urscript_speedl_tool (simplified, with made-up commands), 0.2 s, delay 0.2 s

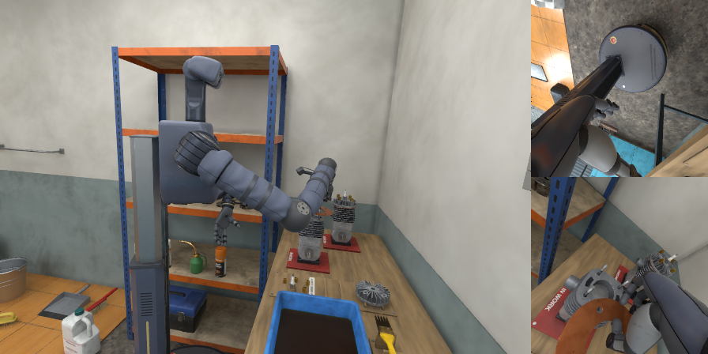R 244 322 1074, 0 100 0, 19 0 98, 13, tips 17 26 107, 17 65 108, 6 44 66, -10 42 59, -21 41 53. L -133 483 1113, 42 40 -81, 60 -80 -9, 96, tips 15 12 123, 21 -106 124, 4 -106 125, -13 -107 122, -28 -104 102. Base. Camera 602, 1 18 98, 100 -5 0

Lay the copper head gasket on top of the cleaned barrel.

right: speedl(in_tool([0.039, 0.180, -0.004, 0.06, -0.14, -0.04]), a=5)
right: rq_move(254)
right: set_thumb([0.000, 0.000, 0.000])
right: set_index([0.000, 0.000, 0.000])
right: set_middle([0.000, 0.000, 0.000])
right: set_ring([0.000, 0.000, 0.000])
right: set_little([0.000, 0.000, 0.000])
left: speedl(in_tool([0.000, 0.000, 0.000, 0.00, 0.00, 0.00]), a=5)
left: rq_move(0)
left: set_thumb([0.000, 0.000, 0.000])
left: set_index([0.000, 0.000, 0.000])
left: set_middle([0.000, 0.000, 0.000])
left: set_ring([0.000, 0.000, 0.000])
left: set_little([0.000, 0.000, 0.000])
set_base([0.000, 0.000, 0.00])
